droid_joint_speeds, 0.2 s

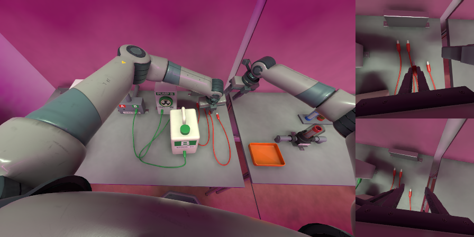R joints 69 37 -77 85 75 -69 33, 722 -183 138, 20 25 -95, 26 -95 -20, 70. L joints 82 2 -113 79 69 -60 103, 657 -90 65, 27 -7 -96, 24 -96 14, 14. Torso joints 854. Base. Camera 128 10 727, 56 10 -82, 17 -99 0

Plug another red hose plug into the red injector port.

[-0.12, 0.07, -0.16, 0.48, -0.61, 0.05, 0.51, 0.45, -0.12, 0.45, 0.33, 0.03, 0.59, 0.32, -0.70, 1.00, 0.001, 0.000, 0.000, 0.00]
